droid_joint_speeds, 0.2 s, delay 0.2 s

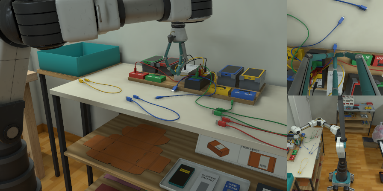R joints 103 37 -98 85 94 -86 -18, 701 -220 82, 2 0 -100, 42 91 1, 3, tips 0 -10 196, 6 3 196, -6 4 195. Torso joints 272. Base. Camera -305 -700 403, 78 51 -36, 55 -84 0

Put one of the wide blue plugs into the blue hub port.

[-0.01, 0.02, 0.01, 0.02, -0.02, 0.03, 0.02, 0.86, 0.000, 0.000, 0.000, 0.000, 0.000, 0.000, 0.000, 0.000, 0.000, 0.000, 0.000, 0.000, 0.00]
